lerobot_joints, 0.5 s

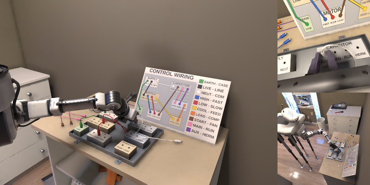R joints -64 68 95 113 -35 -68 -55, 823 25 56, 66 -1 -75, -1 -100 0, 19. Torso joints 672. Base. Camera 126 -439 560, 78 49 -39, 53 -85 1
{"j1.pos": -63.5, "j2.pos": 67.8, "j3.pos": 95.4, "j4.pos": 113.2, "j5.pos": -34.7, "j6.pos": -67.8, "j7.pos": -54.9, "grip.pos": 18, "t1.pos": 671.6, "forward.pos": 0.0, "left.pos": 0.0, "turn_left.pos": 0.0}

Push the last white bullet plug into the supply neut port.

{"j1.pos": -64.3, "j2.pos": 69.9, "j3.pos": 92.7, "j4.pos": 118.1, "j5.pos": -37.8, "j6.pos": -73.3, "j7.pos": -56.8, "grip.pos": 33, "t1.pos": 672.7, "forward.pos": 0.0, "left.pos": -0.1, "turn_left.pos": 0.0}
